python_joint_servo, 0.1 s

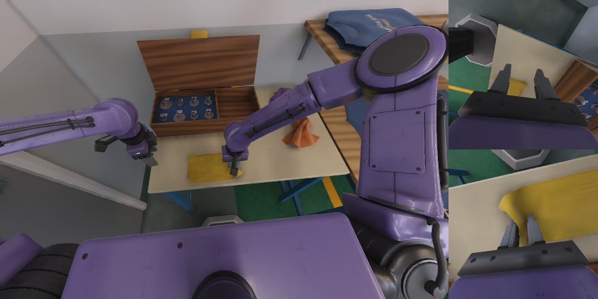R joints 123 15 41 119 -60 -50 95, 381 -71 14, 0 1 -100, 0 100 1, 22. L joints 138 58 40 130 -51 -84 3, 390 226 125, 0 0 -100, 99 17 0, 50. Torso joints 699. Base. Head -6 60. Camera 116 -6 608, 50 -5 -87, -10 -100 0
right.servo_j([2.143, 0.261, 0.714, 2.074, -1.049, -0.866, 1.660])
right.gripper.move(0.022)
left.servo_j([2.416, 1.012, 0.698, 2.265, -0.889, -1.466, 0.044])
left.gripper.move(0.050)
torso.move(0.699)
base.move(0.000, 0.000, 0.000)
head.move(-0.098, 1.050)

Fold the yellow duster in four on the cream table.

right.servo_j([2.137, 0.261, 0.712, 2.069, -1.047, -0.868, 1.656])
left.servo_j([2.415, 1.010, 0.699, 2.263, -0.888, -1.466, 0.044])
